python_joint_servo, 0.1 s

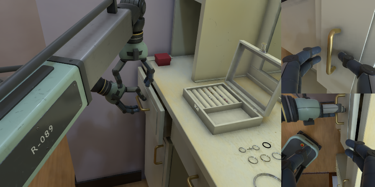R joints -13 98 221 0 -98 58, 669 -29 889, 0 0 -100, 71 -71 0, 74, tips 0 -46 146, 12 45 147, -12 45 147. L joints -2 74 170 54 -43 106, 756 7 735, 57 -57 -59, 42 -41 81, 35, tips 0 29 146, 12 -23 147, -12 -23 147. Torso joints 534. Camera 99 -402 1287, 72 44 -54, 52 -85 0
right.servo_j([-0.225, 1.712, 0.221, -0.001, -1.714, 1.012])
right.gripper.move(0.074)
right.move_thumb(0.000, -0.046, 0.146)
right.move_index(0.012, 0.045, 0.147)
right.move_middle(-0.012, 0.045, 0.147)
left.servo_j([-0.042, 1.289, 0.170, 0.940, -0.745, 1.859])
left.gripper.move(0.035)
left.move_thumb(0.000, 0.029, 0.146)
left.move_index(0.012, -0.023, 0.147)
left.move_middle(-0.012, -0.023, 0.147)
torso.move(0.534)

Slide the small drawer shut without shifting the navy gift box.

right.move_index(0.012, 0.046, 0.147)
left.servo_j([-0.076, 1.298, 0.191, 0.922, -0.723, 1.898])
left.move_thumb(0.000, 0.028, 0.147)
